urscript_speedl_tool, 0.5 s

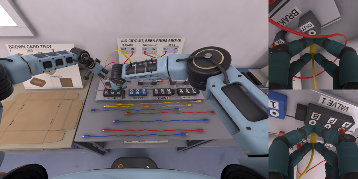R -98 518 406, -15 91 39, -93 0 -36, 0, tips 19 -6 130, 19 7 130, -19 9 131, -19 -10 131. L -207 510 509, 24 91 34, -83 1 56, 0, tips 19 9 130, 19 -5 129, -19 -10 131, -19 9 130. Base. Head 0 53. Camera 623, 0 80 60, 100 0 0

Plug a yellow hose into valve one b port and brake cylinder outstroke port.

speedl(in_tool([0.000, 0.000, 0.001, 0.00, 0.00, 0.00]), a=5) # right
rq_move(255) # right
set_thumb([0.000, 0.000, 0.000]) # right
set_index([0.000, 0.000, 0.000]) # right
set_middle([0.000, 0.000, 0.000]) # right
set_ring([0.000, 0.000, 0.000]) # right
speedl(in_tool([0.001, -0.001, 0.000, 0.00, 0.00, 0.00]), a=5) # left
rq_move(255) # left
set_thumb([0.000, 0.000, 0.000]) # left
set_index([0.000, 0.000, 0.000]) # left
set_middle([0.000, 0.000, 0.000]) # left
set_ring([0.000, 0.000, 0.000]) # left
set_base([0.000, 0.000, 0.000])
set_head([0.00, 0.00])
